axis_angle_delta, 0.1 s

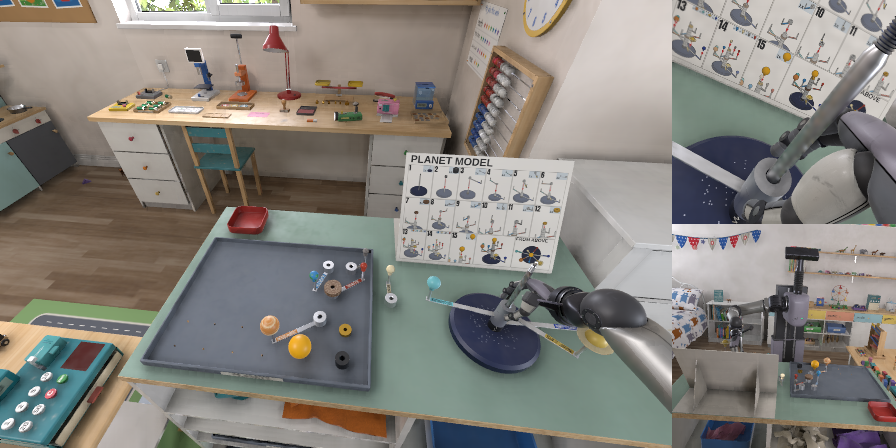R 436 -419 902, 18 33 -93, 87 -50 -1, 39, tips 13 13 104, 20 65 105, 5 65 105, -8 34 55. Base. Head -8 41. Camera 133 -14 1438, 75 -10 -65, -14 -99 0

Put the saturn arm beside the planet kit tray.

position: 0.0 0.0 0.0; gripper: 3.0; thumb: 0.0 0.4 0.0; index: 0.0 -0.4 0.0; middle: 0.0 -0.4 0.0; ring: 0.0 0.0 0.0
base: 0.0 0.0 0.0
